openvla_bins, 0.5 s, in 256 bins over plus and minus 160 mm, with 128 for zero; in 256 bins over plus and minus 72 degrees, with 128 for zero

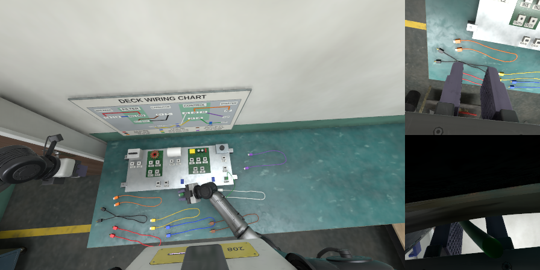R -114 335 757, -84 34 44, 19 92 -35, 28. L -458 134 499, 0 36 93, 100 -6 2, 24. Base. Head -4 69. Camera 851, 0 -36 -93

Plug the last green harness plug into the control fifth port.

127 129 130 128 128 128 5 128 128 128 128 128 128 65 128 128 128 128 128
